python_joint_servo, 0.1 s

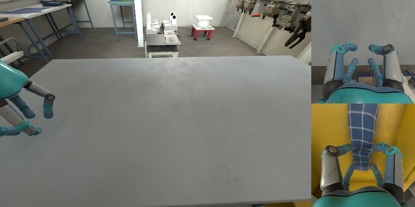R joints 19 96 -96 123 24 -29 -68, 101 -493 819, 1 -1 -100, -78 62 -1, 65, tips 0 -40 123, 39 0 123, 0 38 123, -38 0 123. L joints 73 73 -99 139 -112 65 47, 277 273 969, -1 0 -100, 78 -62 -1, 40, tips 0 27 123, 27 0 123, 0 -27 123, -26 0 123. Torso joints 571. Base. Head 6 45. Camera 157 9 1168, 70 7 -71, 10 -99 0
right.servo_j([0.325, 1.679, -1.674, 2.144, 0.421, -0.506, -1.191])
right.gripper.move(0.065)
right.move_thumb(0.000, -0.040, 0.123)
right.move_index(0.039, 0.000, 0.123)
right.move_middle(0.000, 0.038, 0.123)
right.move_ring(-0.038, 0.000, 0.123)
left.servo_j([1.281, 1.267, -1.734, 2.422, -1.958, 1.140, 0.820])
left.gripper.move(0.040)
left.move_thumb(0.000, 0.027, 0.123)
left.move_index(0.027, 0.000, 0.123)
left.move_middle(0.000, -0.027, 0.123)
left.move_ring(-0.026, 0.000, 0.123)
torso.move(0.571)
base.move(0.000, 0.000, 0.000)
head.move(0.105, 0.784)

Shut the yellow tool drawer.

right.servo_j([0.331, 1.818, -1.680, 2.265, 0.437, -0.492, -1.222])
right.gripper.move(0.085)
right.move_thumb(0.000, -0.048, 0.123)
right.move_index(0.049, 0.000, 0.124)
right.move_middle(0.000, 0.049, 0.124)
right.move_ring(-0.049, 0.000, 0.124)
left.move_index(0.028, 0.000, 0.123)
